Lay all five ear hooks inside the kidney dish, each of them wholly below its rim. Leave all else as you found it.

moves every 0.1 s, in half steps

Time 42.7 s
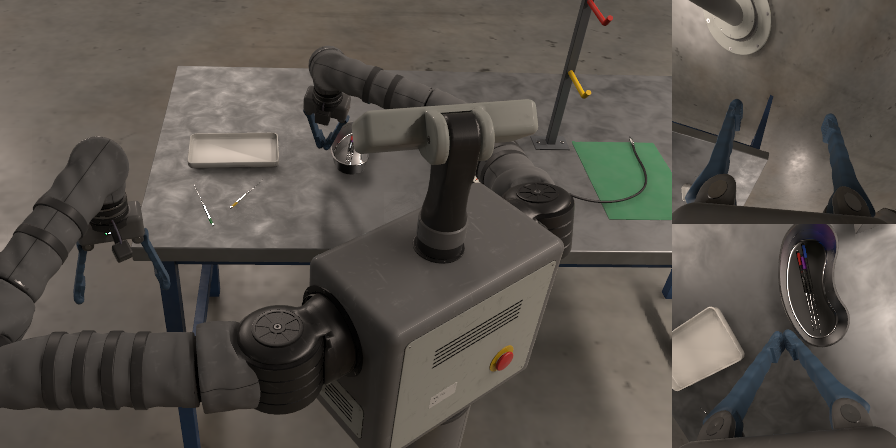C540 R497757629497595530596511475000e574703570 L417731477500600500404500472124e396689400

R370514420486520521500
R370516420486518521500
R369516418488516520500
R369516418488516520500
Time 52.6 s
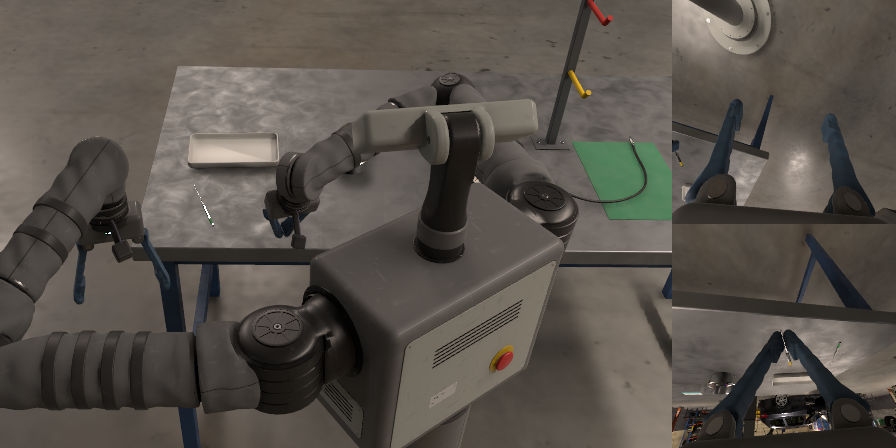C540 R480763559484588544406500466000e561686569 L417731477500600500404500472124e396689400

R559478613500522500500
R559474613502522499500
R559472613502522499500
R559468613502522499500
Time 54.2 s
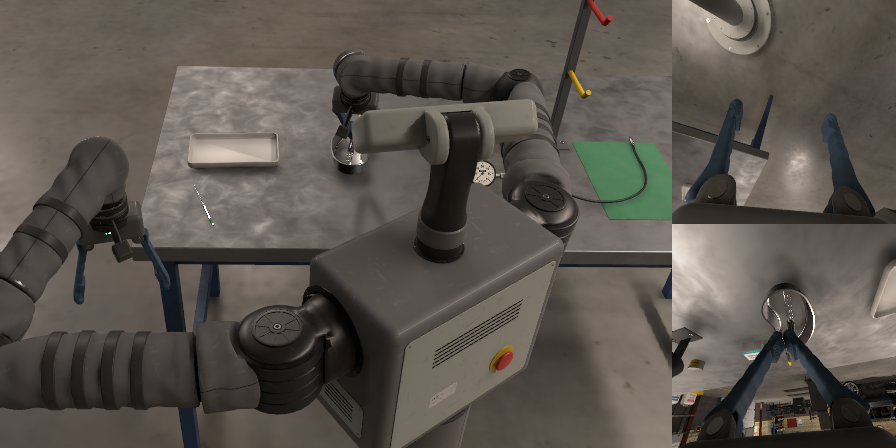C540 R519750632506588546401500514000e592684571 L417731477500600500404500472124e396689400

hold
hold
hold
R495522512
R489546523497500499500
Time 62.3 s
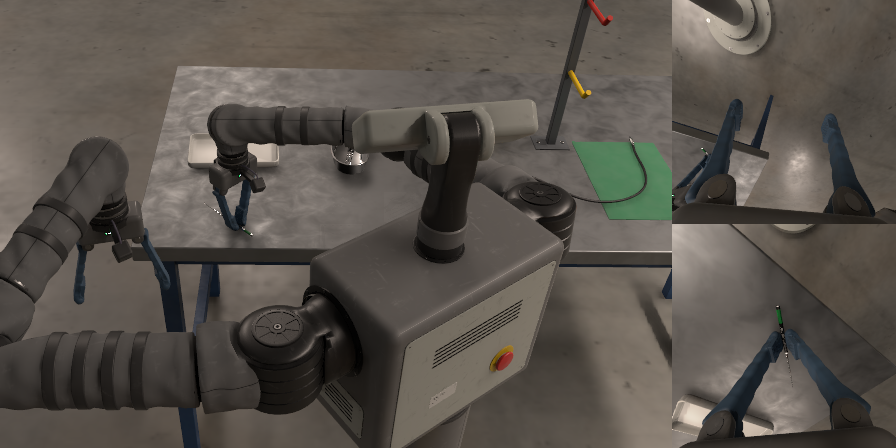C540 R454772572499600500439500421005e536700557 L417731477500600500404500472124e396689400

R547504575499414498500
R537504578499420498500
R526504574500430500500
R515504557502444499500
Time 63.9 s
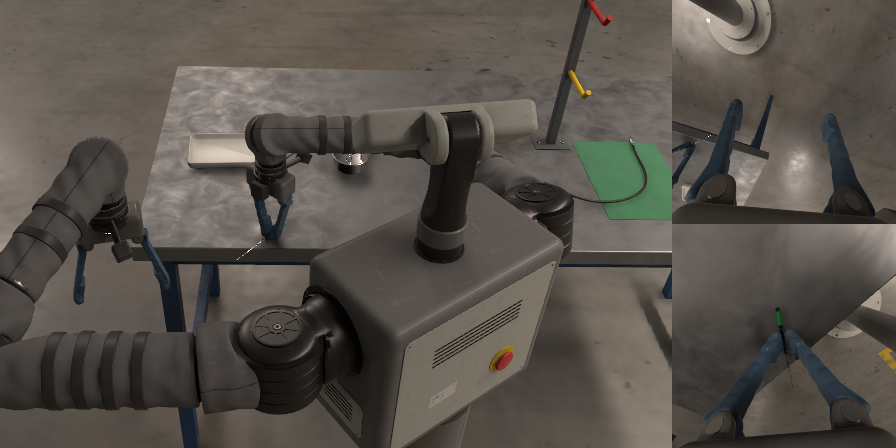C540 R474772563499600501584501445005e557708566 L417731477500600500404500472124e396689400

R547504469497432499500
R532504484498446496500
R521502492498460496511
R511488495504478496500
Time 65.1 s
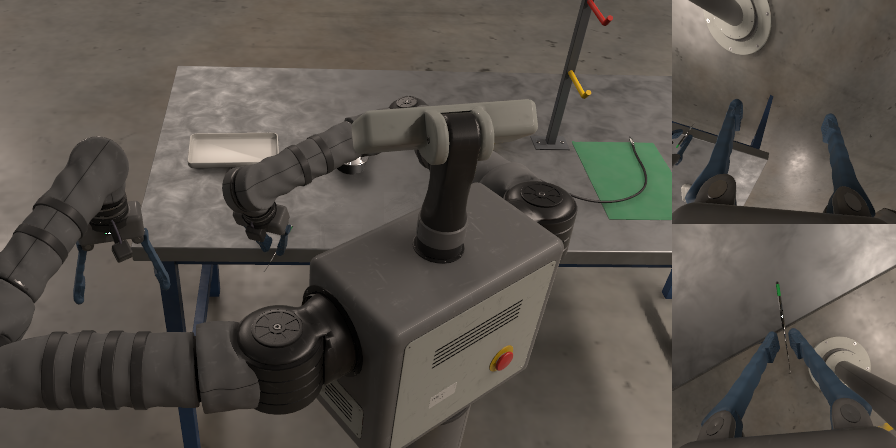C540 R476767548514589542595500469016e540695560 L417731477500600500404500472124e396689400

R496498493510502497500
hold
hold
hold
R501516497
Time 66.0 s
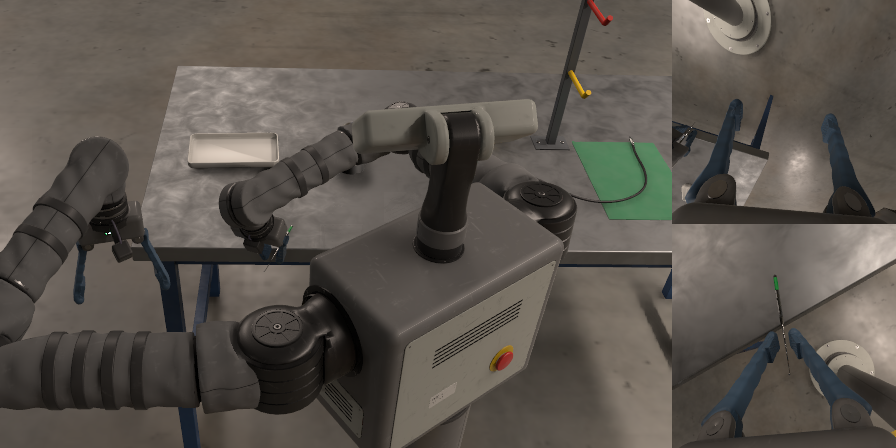C540 R476773547515588545595500468016e537697558 L417731477500600500404500472124e396689400

hold
hold
R500500500500500500484
hold
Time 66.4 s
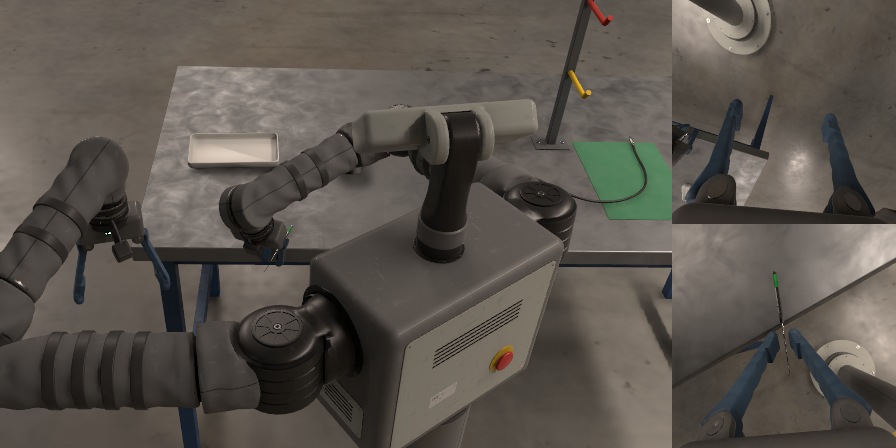C540 R475774547515588545595500468016e537698558 L417731477500600500404500472124e396689400

hold
hold
hold
hold
R500496500
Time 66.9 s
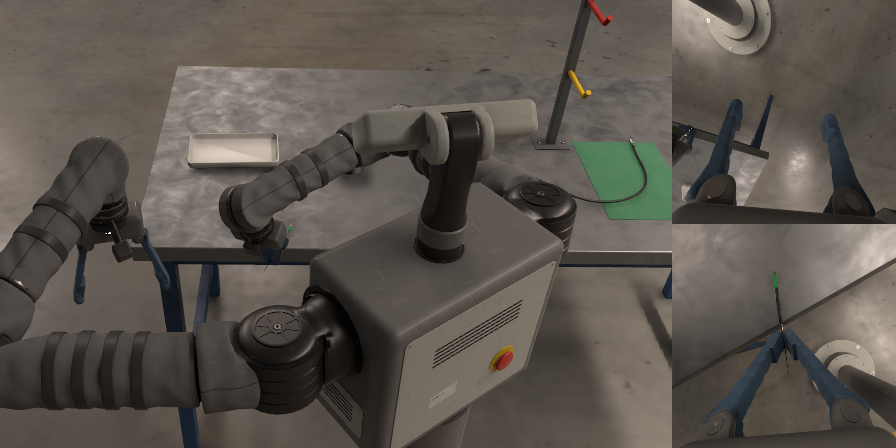C540 R475774547515588545595500468001e537698558 L417731477500600500404500472124e396689400

R501478502
R504456507
R514444531500498500500e528468520
R525444559500496500500e551476530
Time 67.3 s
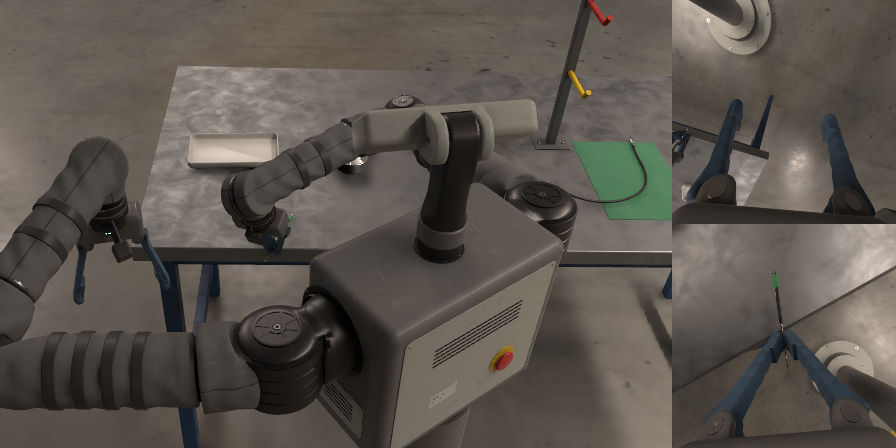C540 R477766550514588545595500469001e538694560 L417731477500600500404500472124e396689400

R538456588500494500500
R543468604500494500500
R547476611500494500500
R548476613500494500500
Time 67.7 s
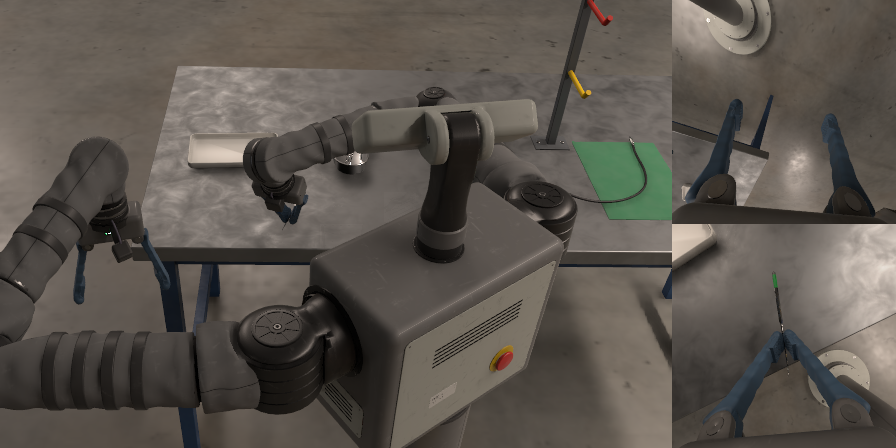C540 R484760569512589545596500473001e553693566 L417731477500600500404500472124e396689400

R549472610502494499500
R549470610502494499500e577510519
R547470611502494499500e572512515
R548470613500494500500e569512512
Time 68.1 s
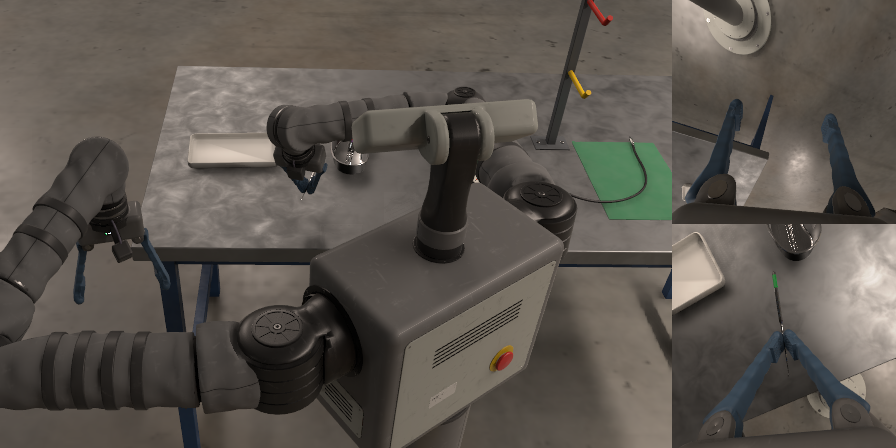C540 R493755589511589545597500477001e567695570 L417731477500600500404500472124e396689400

R548474613
R548476613503494501500
R548484613503494501500
R548488613503494501500
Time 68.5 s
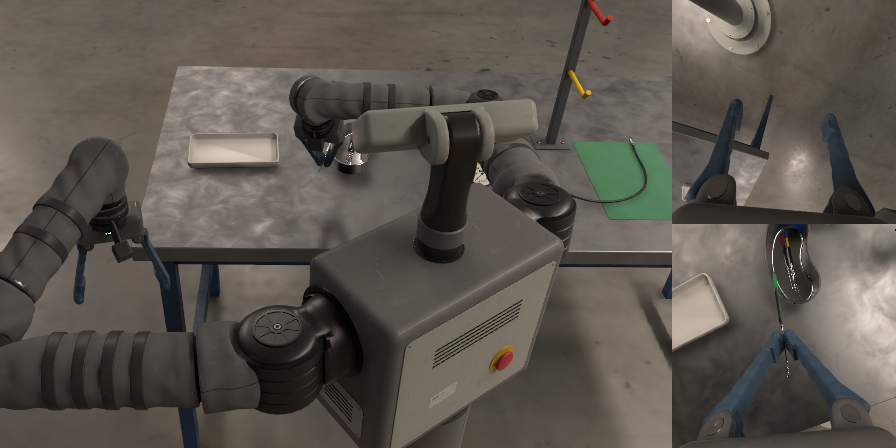C540 R502751609510589545598500480001e578696571 L417731477500600500404500472124e396689400

R550492613502494499500
R550494613502494499500
R547494611503494501500
R545494607501494502500
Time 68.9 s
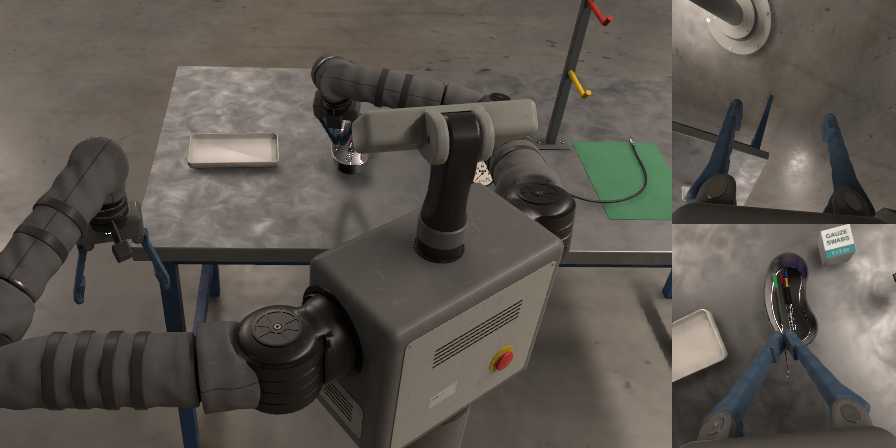C540 R511750629508589546599499483001e583698571 L417731477500600500404500472124e396689400

R538496588501494502500
R530496568
R515498539
R507498519503498501500
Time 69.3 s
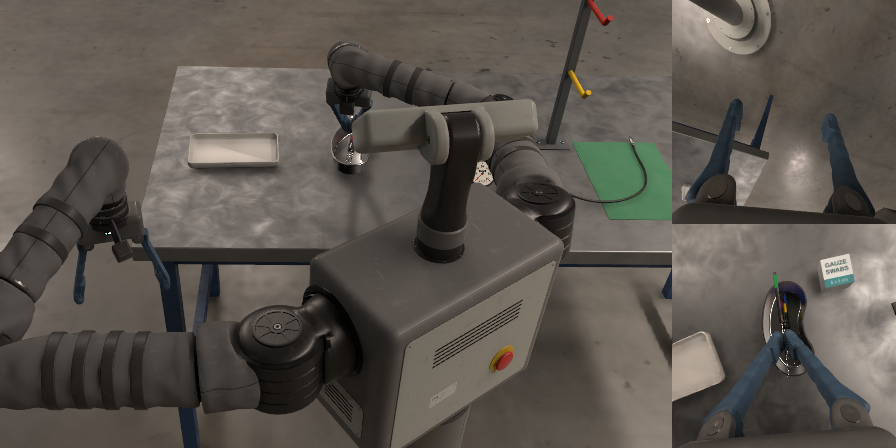C540 R516749640507589546599500485001e585699571 L417731477500600500404500472124e396689400

hold
hold
hold
R498526496496500500500
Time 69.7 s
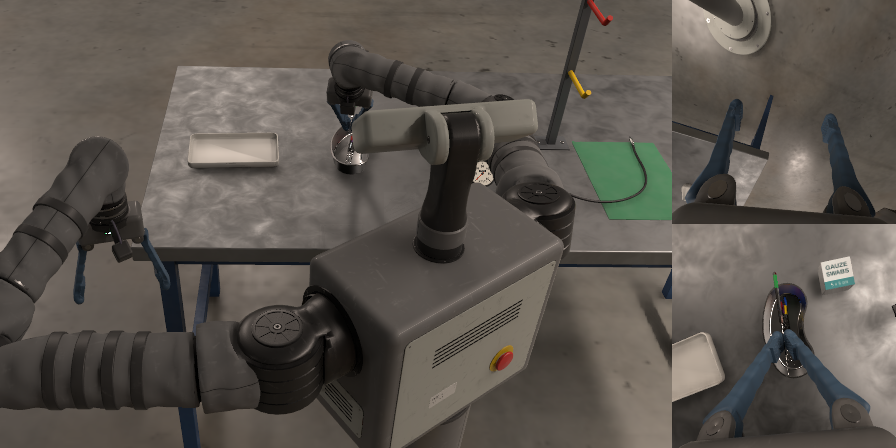C540 R516749641506588546599500486001e585699571 L417731477500600500404500472124e396689400

R497552495491500500500
R499582494485500501500
R499590494484500504500
R499582494486500503500
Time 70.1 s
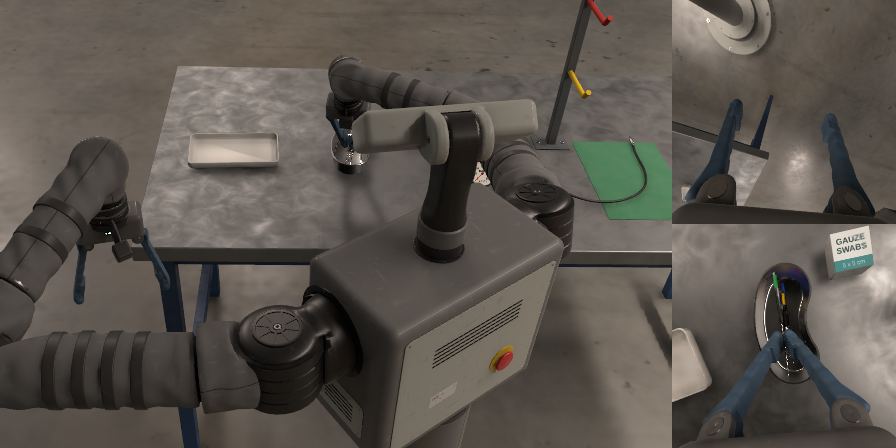C540 R516761640506592539599500486001e583703570 L417731477500600500404500472124e396689400

R500562496490500503510
R499534498494500501507
hold
hold
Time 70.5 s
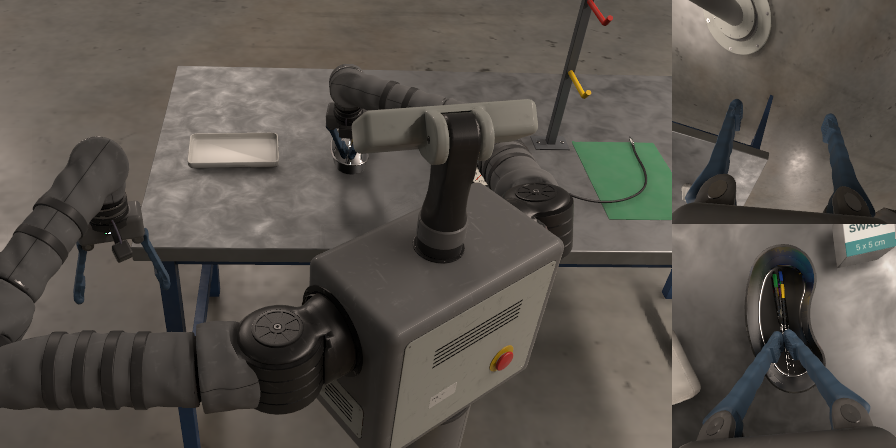C540 R516769639505594535599500486007e582707570 L417731477500600500404500472124e396689400

hold
hold
hold
hold
R500476500
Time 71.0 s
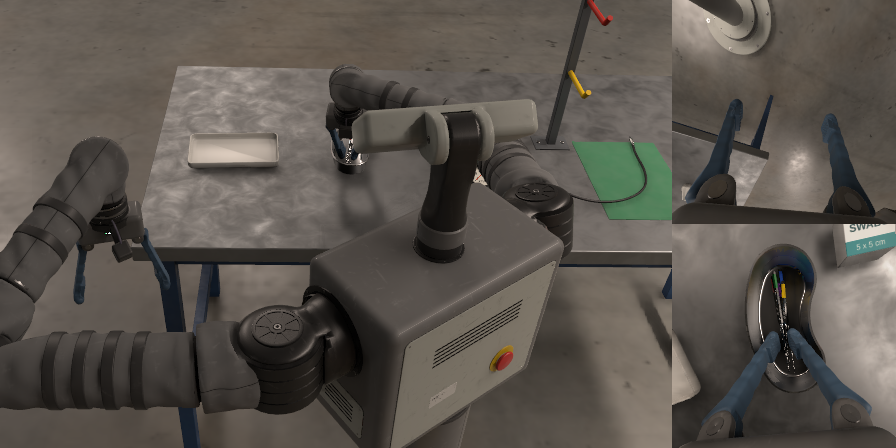C540 R516769639505594535599500486013e582707570 L417731477500600500404500472124e396689400

R501448497498500501500
R505416484486500503500
R512400470470500504540
R517394453458500505540
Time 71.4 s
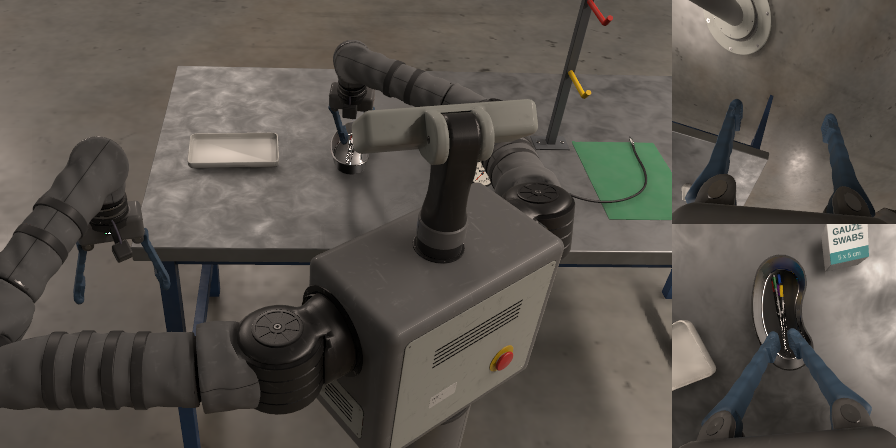C540 R517755636503597525599500486013e582701571 L417731477500600500404500472124e396689400

R520396445454500506540
R520414450460500505540
R514434461468500503540
R508464476480500501540
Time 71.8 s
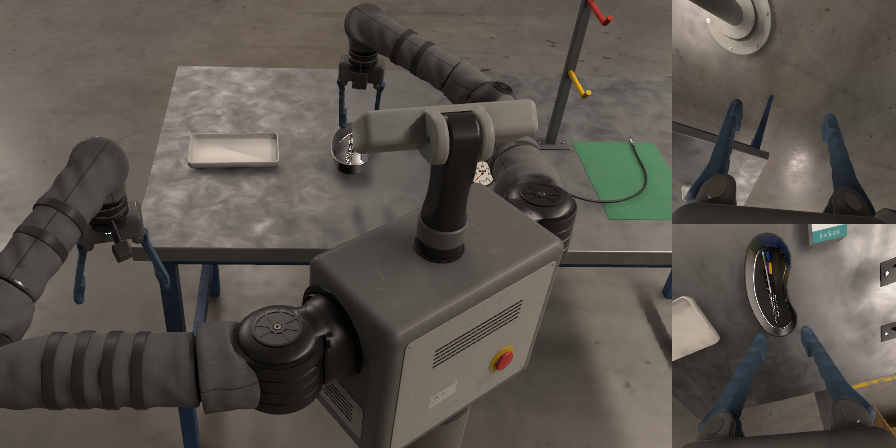C540 R520741628500600504599501486053e582692572 L417731477500600500404500472124e396689400

R503484487491500500540
R503496496497500499540
R502498499497500499539
hold
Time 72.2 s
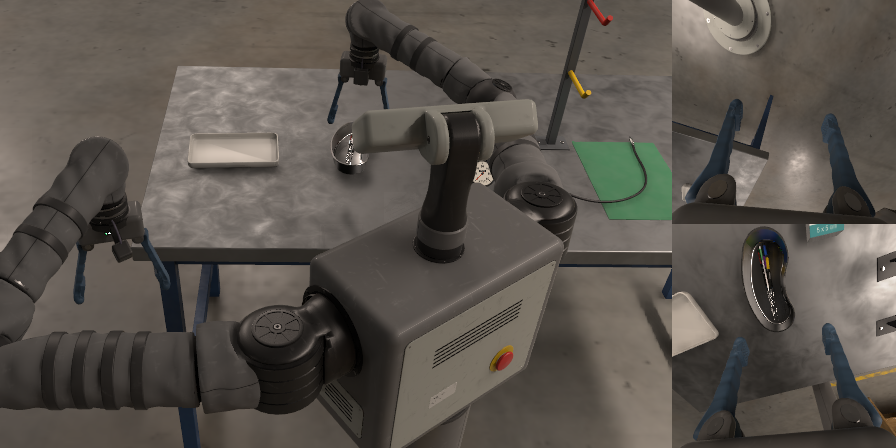C540 R520739627500600500599500486124e581690572 L417731477500600500404500472124e396689400

R500500500500500500500
hold
hold
hold
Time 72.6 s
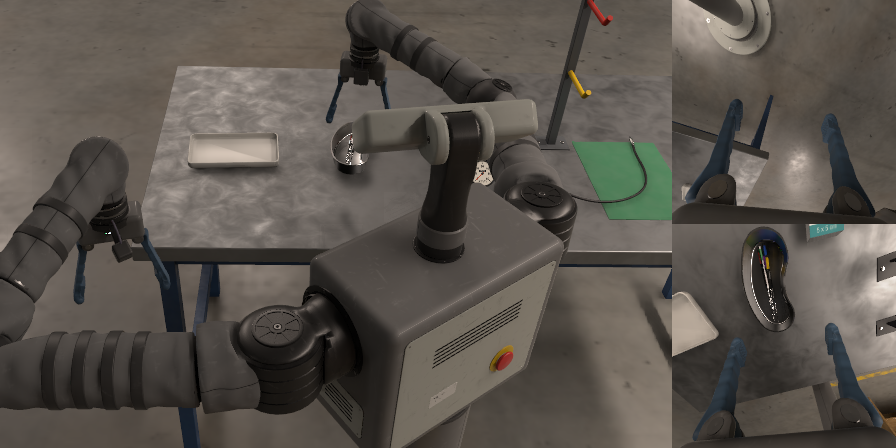C540 R520739627500600500599500486124e581690572 L417731477500600500404500472124e396689400

hold
hold
hold
hold
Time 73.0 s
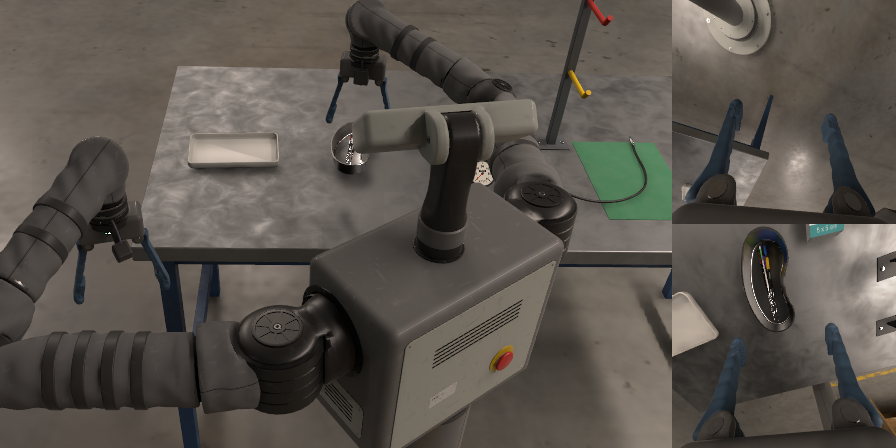C540 R520739627500600500599500486124e581690572 L417731477500600500404500472124e396689400

hold
hold
hold
hold
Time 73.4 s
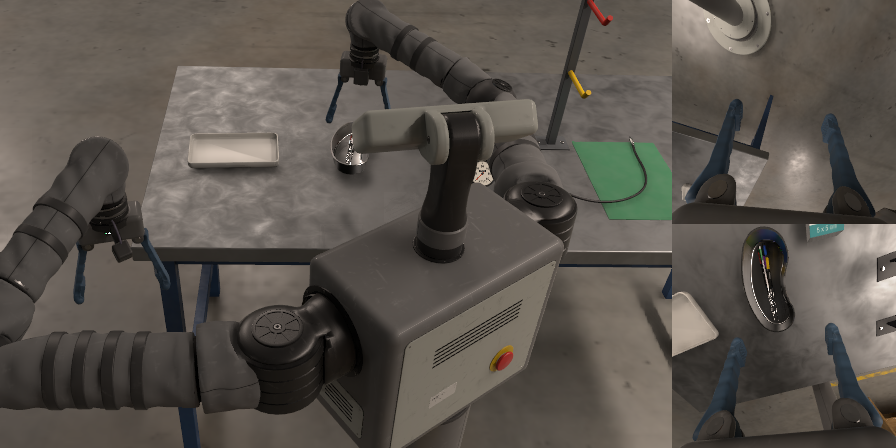C540 R520739627500600500599500486124e581690572 L417731477500600500404500472124e396689400

done
